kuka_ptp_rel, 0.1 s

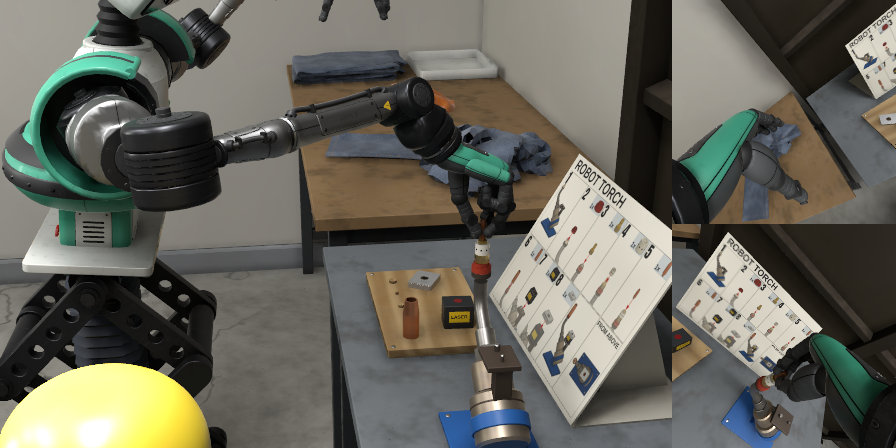R joints 122 72 -112 113 74 -55 36, 534 -273 286, 7 -1 -100, 98 18 7, 0, tips 13 39 124, 24 53 126, 6 53 125, -10 42 58, -22 41 52. L joints 66 74 -12 107 79 -105 20, 433 401 463, 0 0 -100, -100 0 0, 96, tips 15 12 123, 21 -106 124, 4 -106 125, -13 -107 122, -28 -104 102. Torso joints 269. Base. Camera 242 -1446 777, 7 92 -38, 100 -9 -2

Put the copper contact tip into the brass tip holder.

R: PTP_REL {A1 -0.64, A2 -4.07, A3 0.49, A4 -0.11, A5 -3.47, A6 -8.45, A7 13.93}
R: GRIP(0.3)
R: SET_ring({ring_x 0.0, ring_y 1.0, ring_z -0.6})
L: PTP_REL {A1 0.01, A2 -0.02, A3 -0.02, A4 -0.05, A5 -0.02, A6 0.00, A7 -0.03}
